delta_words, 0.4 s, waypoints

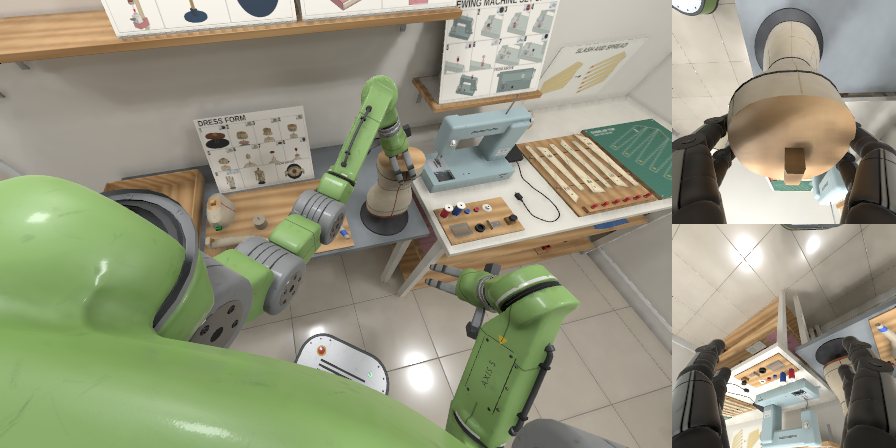R 301 564 170, 15 93 35, -92 0 40, 126, tips 18 -74 147, 18 74 147, -18 74 147, -18 -74 147. L 202 539 545, 42 91 6, -15 0 99, 101, tips 19 59 147, 18 -58 147, -18 -57 147, -18 59 147. Base. Camera 1592, 0 85 52, 100 0 0

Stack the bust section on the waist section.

R right 0 tipaway 0t500500500i500500500m500500500r500500500 L right 1 down 2 tipaway 0 open 6t500504500i500497500m500497500r500503500 B500500500
